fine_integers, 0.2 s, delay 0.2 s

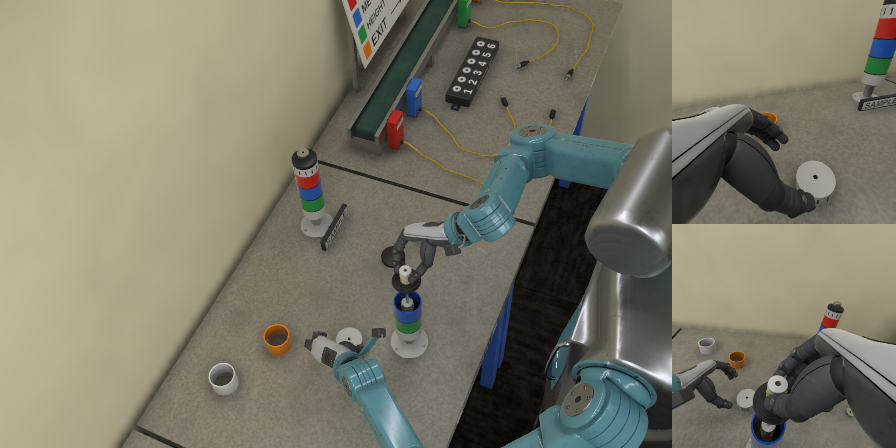R 453 7 281, 18 48 -86, 93 -37 -1, 17, tips 16 30 125, 21 62 125, 4 61 125. L 568 111 83, 8 -61 -79, -99 -12 0, 70, tips 15 -4 124, 21 -89 125, 4 -90 125. Base. Camera 85 775 1554, 34 -51 -79, -89 -44 -10
45347,692,28067,-22933,-15516,-6238,1730,1557,2959,12458,2140,6244,12546,428,6134,12514,56761,11055,8272,19665,-17428,6721,6980,1537,-437,12434,2131,-8880,12516,395,-8955,12507,0,0,0

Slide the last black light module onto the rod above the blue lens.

45321,648,21963,-22930,-15508,-6268,228,1535,3770,12218,2109,5788,12394,448,5758,12352,56762,11065,8266,19664,-17427,6721,7044,1542,-378,12433,2122,-8841,12510,397,-8974,12509,-5,-19,1
